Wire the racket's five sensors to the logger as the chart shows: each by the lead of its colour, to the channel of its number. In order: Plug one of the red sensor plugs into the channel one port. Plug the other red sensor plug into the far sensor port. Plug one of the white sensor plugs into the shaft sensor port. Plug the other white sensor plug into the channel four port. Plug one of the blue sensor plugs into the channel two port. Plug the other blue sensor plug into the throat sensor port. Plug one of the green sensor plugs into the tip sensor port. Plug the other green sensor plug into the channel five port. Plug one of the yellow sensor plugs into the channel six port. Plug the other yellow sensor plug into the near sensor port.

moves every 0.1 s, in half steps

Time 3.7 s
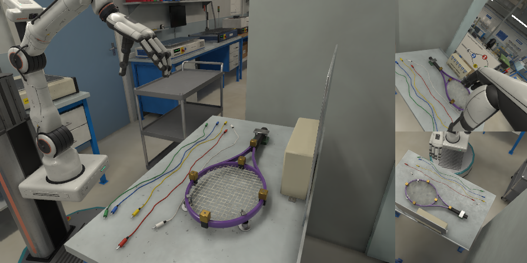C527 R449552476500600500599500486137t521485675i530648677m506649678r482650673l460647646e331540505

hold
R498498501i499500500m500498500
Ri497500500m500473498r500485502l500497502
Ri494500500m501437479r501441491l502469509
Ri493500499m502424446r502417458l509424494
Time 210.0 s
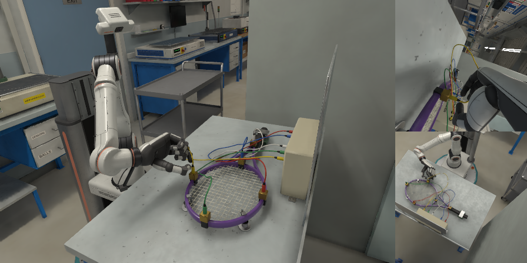C527 R485629446595530486516494599009t524545655i525588657m509561608r486557594l470555584e404554509

R435476512500512500500t499491500i498508500m500501499
R431470509501524502500t499487500i498512500
R442456497501528502500m500500498
R461448483502528499500
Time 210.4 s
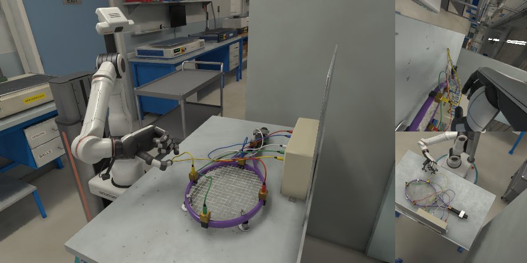C527 R472624447592530475528494596025t523535655i523599657m509562607r486557594l470555584e404555525

R475448478502526499500
R482456481503522500500
R486462483500518500500
R489468484500514500500
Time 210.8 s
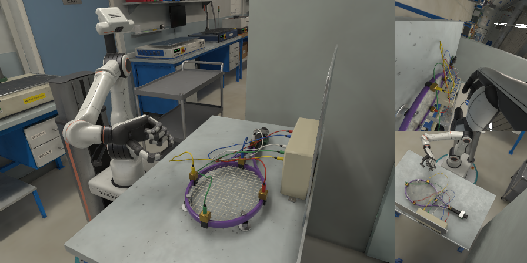C527 R466613442586530459545493589029t523532655i523601657m509562606r486557594l470555584e406558536

R493480490
R497490495
hold
hold
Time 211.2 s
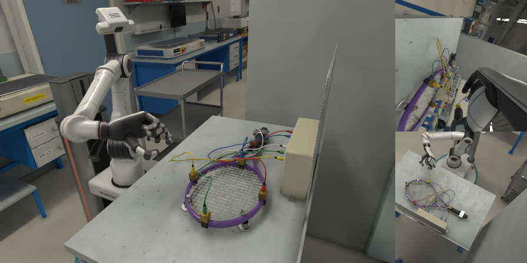C527 R465609440584530455549493587029t523532655i523601657m509562606r486557594l470555584e407558537

hold
hold
hold
hold
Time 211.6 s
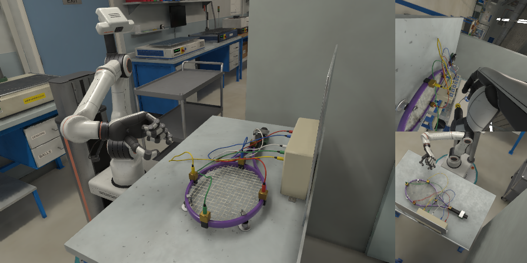C527 R465609440584530455549493587029t523532655i523601657m509562606r486557594l470555584e407558537

hold
hold
hold
hold
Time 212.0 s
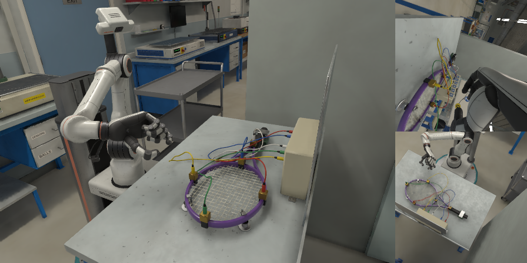C527 R465609440584530455549493587029t523532655i523601657m509562606r486557594l470555584e407558537

done
